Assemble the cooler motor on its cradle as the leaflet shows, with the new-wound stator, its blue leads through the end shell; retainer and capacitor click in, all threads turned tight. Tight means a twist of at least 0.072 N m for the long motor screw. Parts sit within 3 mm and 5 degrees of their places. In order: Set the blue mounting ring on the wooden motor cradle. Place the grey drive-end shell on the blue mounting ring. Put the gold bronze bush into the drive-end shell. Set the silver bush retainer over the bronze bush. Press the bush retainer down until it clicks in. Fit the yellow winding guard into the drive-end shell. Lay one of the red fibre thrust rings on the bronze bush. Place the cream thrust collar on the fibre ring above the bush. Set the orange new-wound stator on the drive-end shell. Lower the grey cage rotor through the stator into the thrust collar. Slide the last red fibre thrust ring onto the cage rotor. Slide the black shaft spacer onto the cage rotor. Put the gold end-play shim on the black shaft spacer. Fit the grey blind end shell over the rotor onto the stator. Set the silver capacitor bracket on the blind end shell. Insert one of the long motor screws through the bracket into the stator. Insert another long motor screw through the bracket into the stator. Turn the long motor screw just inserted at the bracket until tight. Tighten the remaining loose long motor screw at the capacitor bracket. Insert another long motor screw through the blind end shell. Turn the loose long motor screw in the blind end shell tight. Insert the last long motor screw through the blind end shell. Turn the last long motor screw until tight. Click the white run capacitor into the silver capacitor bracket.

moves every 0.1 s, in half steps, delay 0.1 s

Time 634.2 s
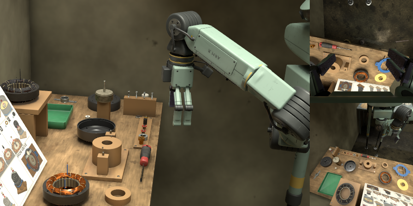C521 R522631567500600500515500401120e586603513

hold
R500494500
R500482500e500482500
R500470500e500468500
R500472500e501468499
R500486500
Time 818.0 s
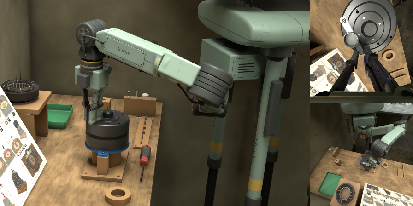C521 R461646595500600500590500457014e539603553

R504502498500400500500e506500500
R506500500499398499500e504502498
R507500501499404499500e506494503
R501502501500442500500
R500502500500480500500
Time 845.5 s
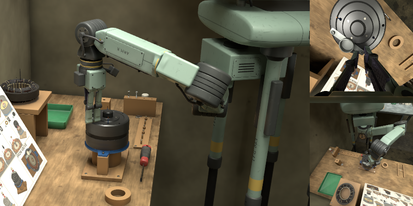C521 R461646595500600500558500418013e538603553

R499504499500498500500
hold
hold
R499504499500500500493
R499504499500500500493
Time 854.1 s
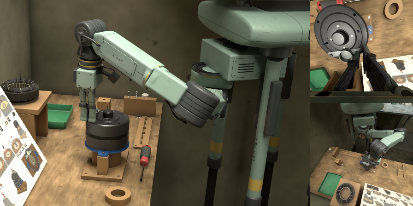C521 R460646596499600500478500403008e532615549

R505504494499408499500e529456510
R505504494501388499500e533446514
R505504494501392499500e532450516
R504504496500430500500
R500504497500474500500
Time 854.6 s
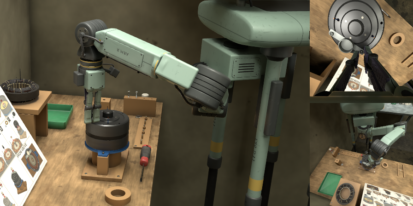C521 R461646595500600500555500417013e538604552

hold
hold
R499504499500500500493
R499504499500500500493
R499504499500500500493
R499504499497500500490
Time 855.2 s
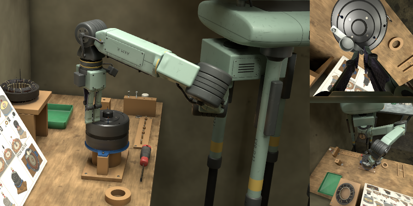C521 R461646595500600501560500420009e539603553

hold
hold
hold
hold
R499504499500506500500
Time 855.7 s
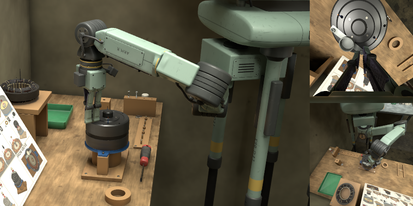C521 R461646595500600500560500420007e538603553

R499504501500532500500
R497504503500562500500
R497506503500578500500
R499506504500580500500
R500506503500578500500e481534491
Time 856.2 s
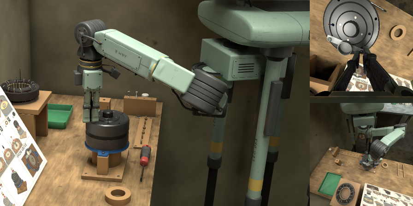C521 R460646595500600500526500403008e535608551

R502506504500574500500
R503506503500546500500
R503506500500518497500
hold
hold
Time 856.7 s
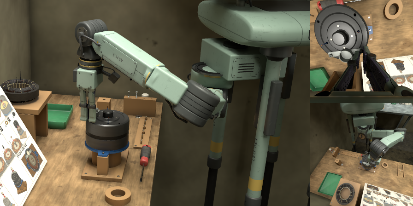C521 R460646596500600500477500403007e532614549

R504504498500500500510
R504504498500492500507
R504504496499452499500
R504504493499410499500e526458510
R504504493501390499500e533448514
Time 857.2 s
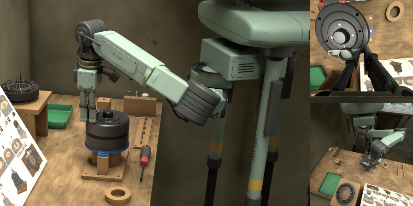C521 R460646596500600500492500400013e533613550

R503504494500392500500
R501504496500432500500
R500504497500474500500
hold
hold
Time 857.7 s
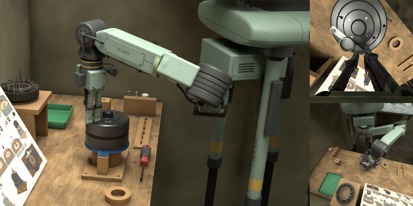C521 R461646595500600500559500420013e539603553

R499504499500502500493
R499504499500502500493
R499504499500500500494
R499504499500500500491
hold
